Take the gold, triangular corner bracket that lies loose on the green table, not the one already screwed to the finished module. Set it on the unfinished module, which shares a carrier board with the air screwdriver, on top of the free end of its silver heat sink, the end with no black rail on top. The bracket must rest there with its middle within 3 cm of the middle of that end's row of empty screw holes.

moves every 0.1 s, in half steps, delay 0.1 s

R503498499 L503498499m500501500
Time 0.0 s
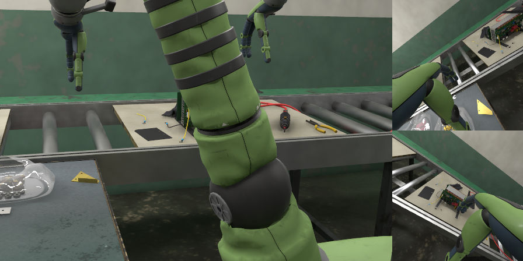C515 R539534569501600500472501596118t515472641i523610644m506610644e608472470 L430546520500600500528500404118t515527641i523390644m506390644e480474412

R506498499 L504508498500502500500t500495502i500506500m500506500
R511500498 L505522496500508500500t500489502i500512500m500512500
R522500495 L507548493497514501500t500489502i500512500m500512500
R535498494 L510570492497518501500t500491503i500512500m500512500
R549498494 L513588492497522501500t500490500i500512500m500512500
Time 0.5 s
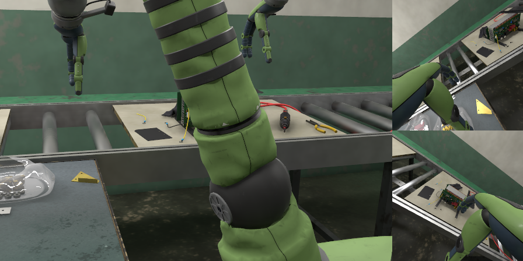C515 R540534569501600500472501596118t515472641i523610644m506610644e609472470 L430549520500600500525500403102t515518643i523400644m506400644e480474413

R561498495 L514596493498524499500i500512500m500512500
R573500495 L513598494498524499500i500512500m500512500
R578500494 L509598494497524501500t500496500i500512500m500512500
R584500493 L509596494497524501500t500493499i500512500m500512500
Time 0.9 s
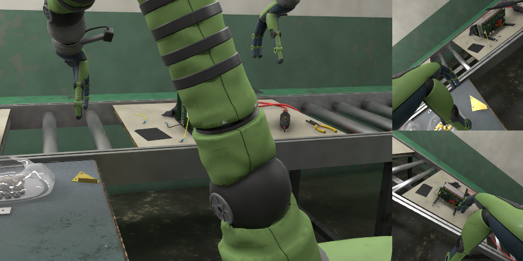C515 R548534568501600500472501596118t515472641i523610644m506610644e616470469 L432563519500600498513498401080t515509646i523415644m506415644e478475416

R585498491 L507596493497526501500t500491499i500512500m500512500
R582498492 L507596493497526501500t500493500i500512500m500512500
R579496492 L507598493497526501500t500491501i500512500m500512500
R571496494 L506594494498522499500t500488502i500507500m500507500
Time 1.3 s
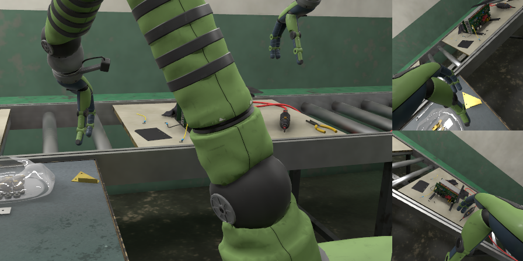C515 R561534567501600500472500596118t515472641i523610644m506610644e628469467 L433579518499600497500497400056t515502645i523431644m506430644e473477422

R562496493 L505584496498518499500t500488501i500505500m500505500
R549498494 L504568498498512499500t500488501i500503500m500503500
R537500495 L503552499t500488500i500503500m500503500
R524500496 L500534500t500497500i500503499m500502499
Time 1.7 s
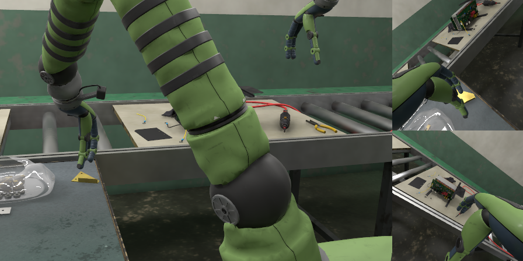C515 R571534567501600500472500596118t515472641i523610644m506610644e637468466 L434593517499600495489495401034t515487646i523439644m506439644e467481428

Lt500485501i499510497m500506498
Lt499497500i500499500m501500500
L501500498t500489500i499504498m500502499
Lt500503499i501495501m500497501
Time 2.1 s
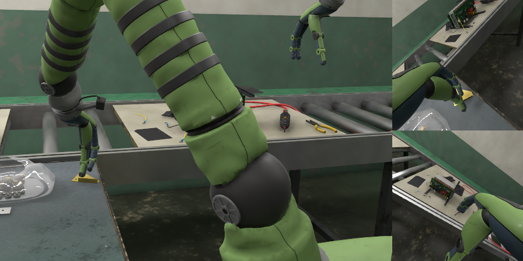C515 R574534566501600500472501596118t515472641i523610644m506610644e640469466 L434597517499600495488495401015t515475647i523446642m506443643e465483430

Li500497501
hold
hold
R502496497 L503496499
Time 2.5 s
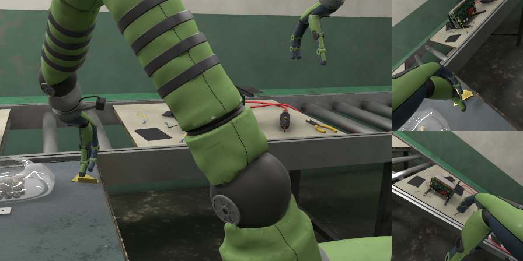C515 R574534566501600499472501596118t515472641i523610644m506610644e640469466 L434598517499600495488495401021t515476647i523441644m506441643e465483430

hold
hold
R504498498 L502496497
hold
hold
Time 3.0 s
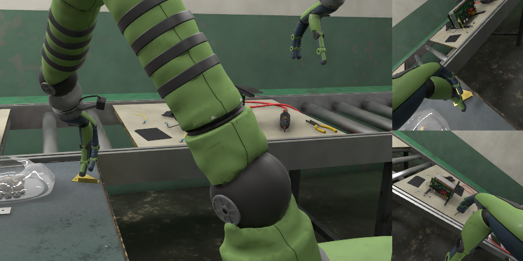C515 R574534566501600500472501596118t515472641i523610644m506610644e640469466 L434597517499600495488495401021t515477647i523441644m506441643e465483429

hold
L500500500
L500504500
L500508500
L498512499
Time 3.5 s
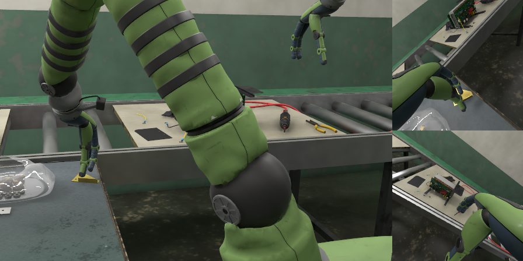C515 R574534566501600500472501596118t515472641i523610644m506610644e640469466 L434598517499600495488495401021t515477647i523441644m506441643e465483429

L498514499
L500514500
L502514501
L502512501
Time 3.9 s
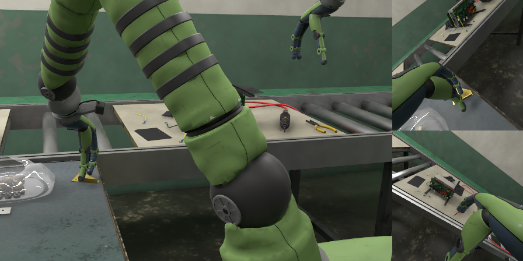C515 R574534566501600500472501596118t515472641i523610644m506610644e640469466 L433600517499600495488495401021t515477647i523441644m506441643e464484430

L501512498
L501512498
L501514498
L503514499
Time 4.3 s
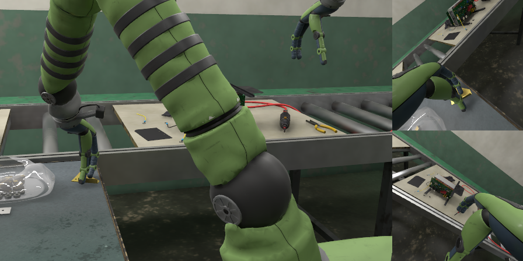C515 R574534566501600500472501596118t515472641i523610644m506610644e640469466 L433602517499600495488495401021t515477647i523441644m506441643e463484431

L503514499
L501498498
Li501499501
hold
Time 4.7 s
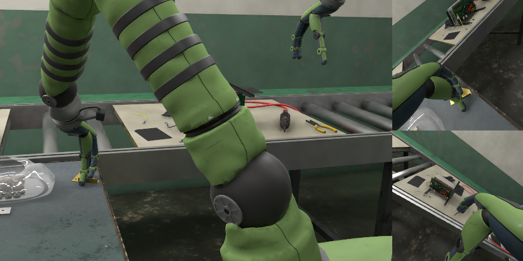C515 R574534566501600500472501596118t515472641i523610644m506610644e640469466 L433603518499600495488495401021t515477647i523442643m506441643e462485432

Li501499501
Li500498501
hold
L503498499t500497500i500502500m500502500
Lt500495500i500505500m500505500
Lt500495500
Lt500495500i500505500m500505500
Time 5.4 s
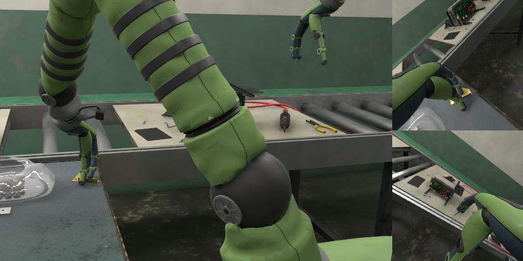C515 R574534566501600500472501596118t515472641i523610644m506610644e640469466 L433603518499600495488495401017t515475647i523443644m506443644e463485432

Lt500499500i500501500m500501500
Lt500495500i499503499m500501500
Lt500490500i499506498m500502499
Lt500488499i499507497m500504498
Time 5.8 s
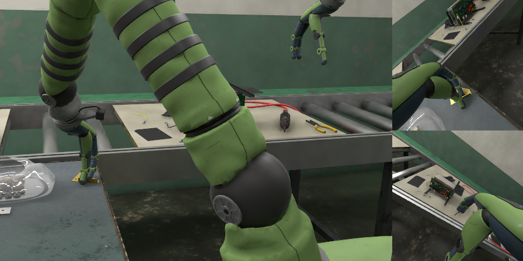C515 R574534566501600500472501596118t515472641i523610644m506610644e640469466 L433603518499600495488495401009t515471647i523447644m506446644e463485432

Lt500490499i499506498
L503500499t500506499i501497501m500500501
L503502499t500502499i501498501m500499501
Lt501496500i500501500m500500501
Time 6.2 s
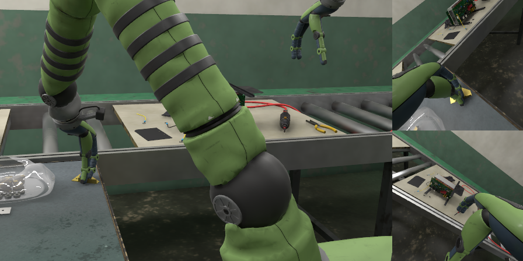C515 R574534566501600500472501596118t515472641i523610644m506610644e640469466 L433603518499600495488495401001t515465646i522451643m506448643e463485432

L501502498t501488499i499505498m500503499
Lt501487499i499506498
Li499506498m500504499
Lt501488499
L501500498
hold
L501498498
L501496498
L501492498
L501482498
